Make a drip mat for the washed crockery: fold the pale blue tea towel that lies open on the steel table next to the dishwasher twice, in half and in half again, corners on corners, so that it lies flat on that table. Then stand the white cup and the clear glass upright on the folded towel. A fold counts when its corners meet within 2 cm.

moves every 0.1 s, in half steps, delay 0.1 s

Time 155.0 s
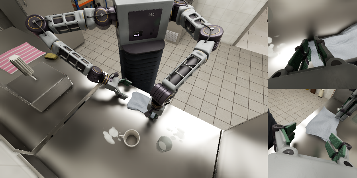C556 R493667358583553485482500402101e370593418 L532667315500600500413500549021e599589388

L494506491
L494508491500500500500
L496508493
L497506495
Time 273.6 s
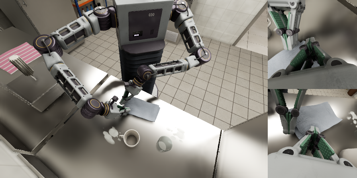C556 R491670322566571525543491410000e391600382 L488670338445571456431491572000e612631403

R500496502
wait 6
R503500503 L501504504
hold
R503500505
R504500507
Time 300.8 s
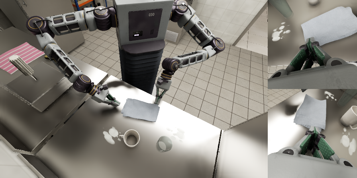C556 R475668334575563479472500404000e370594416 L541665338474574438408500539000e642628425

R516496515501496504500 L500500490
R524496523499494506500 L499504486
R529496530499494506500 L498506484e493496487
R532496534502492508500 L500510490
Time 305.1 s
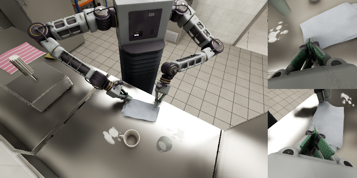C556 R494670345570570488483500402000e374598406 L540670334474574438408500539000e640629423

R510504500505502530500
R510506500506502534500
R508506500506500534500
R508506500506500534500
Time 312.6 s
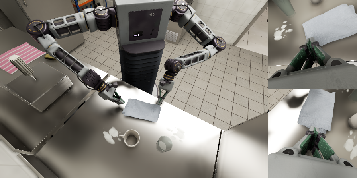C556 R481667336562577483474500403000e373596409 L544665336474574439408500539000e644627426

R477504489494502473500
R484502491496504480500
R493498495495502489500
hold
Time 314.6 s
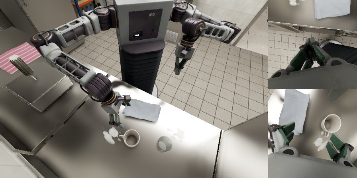C556 R490644304530595493472501404108e395592378 L569627371493596472401496512000e655606432

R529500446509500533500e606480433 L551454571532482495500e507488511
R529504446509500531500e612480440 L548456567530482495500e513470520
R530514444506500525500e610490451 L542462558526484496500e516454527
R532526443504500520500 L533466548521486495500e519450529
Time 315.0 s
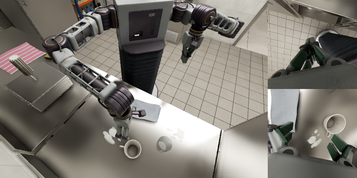C556 R496645291507600499472501404112e417588364 L579618385498600492400498498000e658600437

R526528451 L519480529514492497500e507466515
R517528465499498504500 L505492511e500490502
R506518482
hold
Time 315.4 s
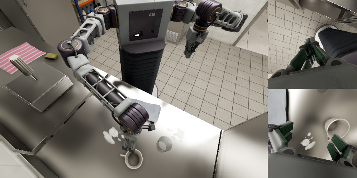C556 R501650281499600501472501404112e434589357 L583614390500600500400500493000e661593442

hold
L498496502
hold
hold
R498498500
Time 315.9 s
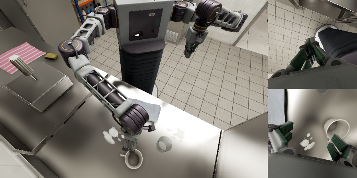C556 R501651281499600500472500404112e435589357 L582614390500600500400500493000e661593441

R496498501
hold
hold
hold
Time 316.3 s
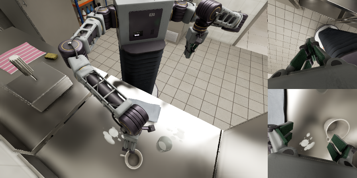C556 R501651281499600501472500404112e435589357 L582614390500600500400500493000e661593441

R496498491498502490500
R490498476494504481500
R484498458489506472500
R482496447487508462500
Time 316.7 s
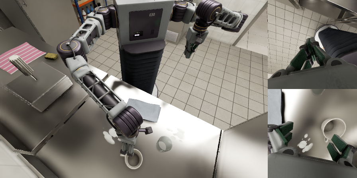C556 R500651277509600497471500404112e433590358 L583614390500600500400500493000e661593441

R481496443487508460500
R481496443485508460500
R486496454486506466500
R489496468490504476500
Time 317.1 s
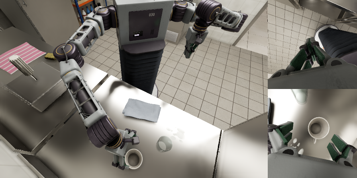C556 R496651265535593487465500406112e426596360 L582614390500600500400500493000e661593441

R495496485495502487500
hold
hold
hold
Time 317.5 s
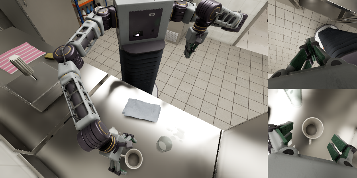C556 R495651261543589484464501407112e424599361 L582614390500600500400500493000e661593441

hold
hold
R501496504
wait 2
R501496504
hold
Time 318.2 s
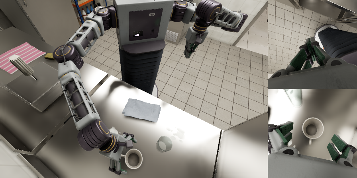C556 R495651262543589484464500407112e424599361 L582614390500600500400500493000e661593441

R500498502
R506508499
R512522497
R518534496
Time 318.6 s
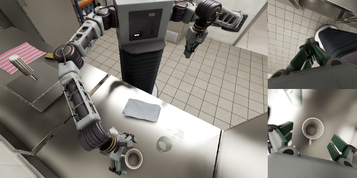C556 R496652261543589484464500407112e425599361 L582614390500600500400500493000e661593441

R521536493498502500497
R521540495
R520540496500500500497e537512492
R518534496
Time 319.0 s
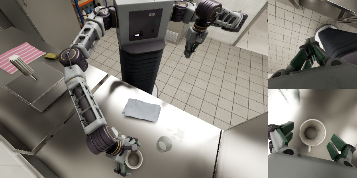C556 R500660260542589483463500407109e429603359 L582614390500600500400500493000e661593441

R514524497
R506512501
R503502503
hold
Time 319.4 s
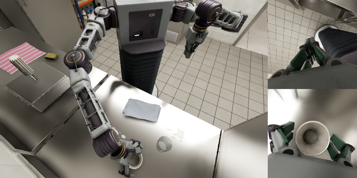C556 R503667258543589484464500407108e434605359 L582614390500600500400500493000e661593441

R498498502498500500470
R498498502
hold
hold
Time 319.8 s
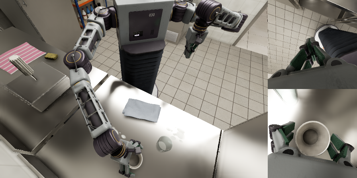C556 R503667258543589483464499407101e434605359 L582614390500600500400500493000e661593441

hold
hold
R499496504500500500490
hold
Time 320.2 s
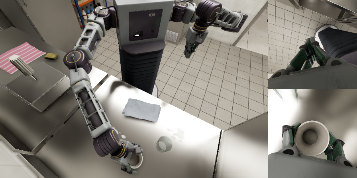C556 R503667258542589483464499407080e434605359 L582614390500600500400500493000e661593441

hold
hold
R500482508
R501468514
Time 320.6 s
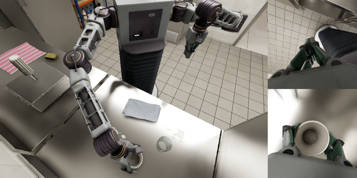C556 R503667259542589483464499407079e433605359 L582614390500600500400500493000e661593441

R500452529
R500446547500498500500
R500454566500496500500
R502470580500494500500e443490521
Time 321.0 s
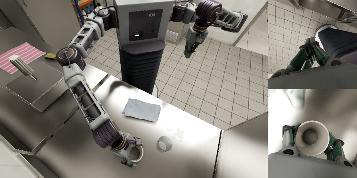C556 R504658266542589483464499407079e426602360 L582614390500600500400500493000e661593441

R504484591502492500500e442490525
R504490602502490500500e445496527
R504494610502490500500e447498528
R505494614502490500500e448498532
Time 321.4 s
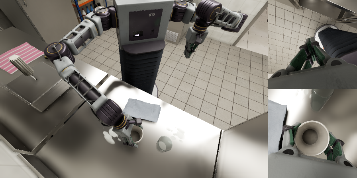C556 R504655286543589485469499405079e411600367 L582614390500600500400500493000e661593441

R506496616502488500500e454498531
R506498616502488502500e460498530
R505502614502490502500e463498529
R506504607502492500500e467500528
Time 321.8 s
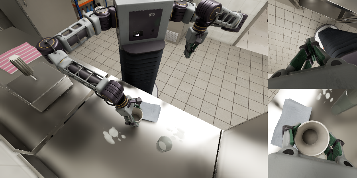C556 R506655310544589489477500403079e399599375 L582614390500600500400500493000e661593441

R505512593502492500500e471500525
R504522571e483506516
R502528545500498500500
R501528522
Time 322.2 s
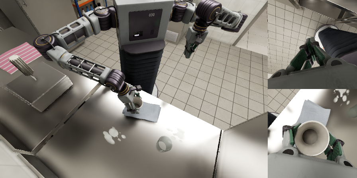C556 R506659328544589491481500402079e393599380 L582614390500600500400500493000e661593441

R499516506
hold
hold
R500496502
hold
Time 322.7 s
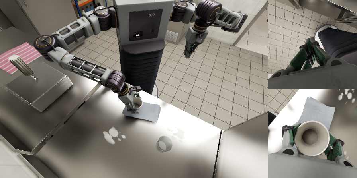C556 R507663329545589491481500402079e392600381 L582614390500600500400500493000e660593441

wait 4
R500498500
R500502500
R498506502
R498508502
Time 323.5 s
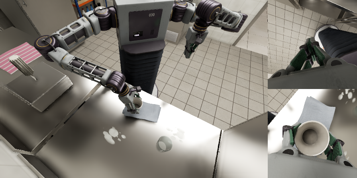C556 R507664329544589491481500402079e392600381 L582614390500600500400500493000e661593441

R498508502
R500508502
R500508502
R498496502
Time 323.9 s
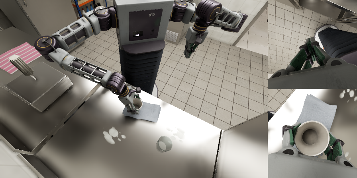C556 R507666329545589491481500402079e392601381 L582614390500600500400500493000e661593441

hold
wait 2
R500496502
hold
R500498502500500500517
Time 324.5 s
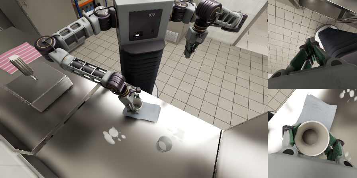C556 R506666329544589491481500402079e392601381 L582614390500600500400500493000e660593441

hold
hold
R501498504
R501498504500500500510
